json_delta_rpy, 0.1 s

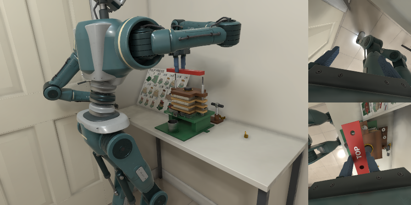R 371 -89 1086, 0 -1 -100, 100 1 0, 36. L 119 270 716, -3 -11 -99, 29 -95 9, 110. Base. Camera -377 -803 1239, 59 75 -30, 77 -63 -7

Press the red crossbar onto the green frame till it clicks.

{"right": {"grip": 0.01}}
